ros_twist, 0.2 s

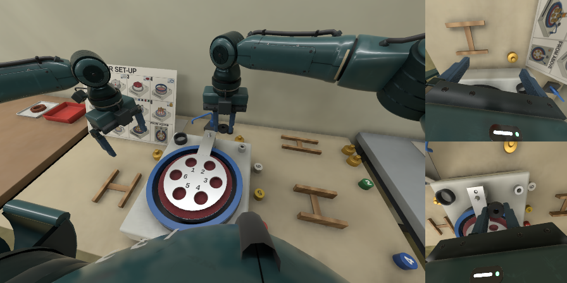R 472 61 962, 0 0 -100, 12 -99 0, 32. L 390 341 934, 1 1 -100, 97 -26 0, 110. Base. Head 12 45. Camera 109 17 1266, 69 15 -71, 21 -98 0

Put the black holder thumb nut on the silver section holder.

right_twist: {linear: {x: 0.035, y: 0.161, z: -0.030}, angular: {x: -0.01, y: 0.00, z: 0.45}}
right_gripper: {position: 0.000}
left_twist: {linear: {x: 0.000, y: 0.000, z: 0.000}, angular: {x: 0.00, y: 0.00, z: 0.00}}
left_gripper: {position: 0.110}
cmd_vel: {linear: {x: 0.000, y: 0.000}, angular: {z: 0.00}}
head: {pan: 0.00, tilt: 0.00}
